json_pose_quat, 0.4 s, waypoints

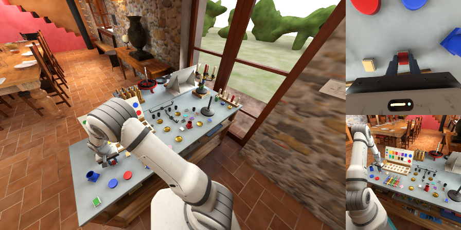R 388 463 22, 1 0 -100, -38 92 0, 25. Base. Camera 5 138 745, 72 -11 -68, -15 -99 0
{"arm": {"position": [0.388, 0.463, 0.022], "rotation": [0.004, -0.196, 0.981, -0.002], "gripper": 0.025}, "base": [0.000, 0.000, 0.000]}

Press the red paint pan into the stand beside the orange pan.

{"arm": {"position": [0.395, 0.462, 0.067], "rotation": [0.003, -0.200, 0.980, -0.002], "gripper": 0.000}}
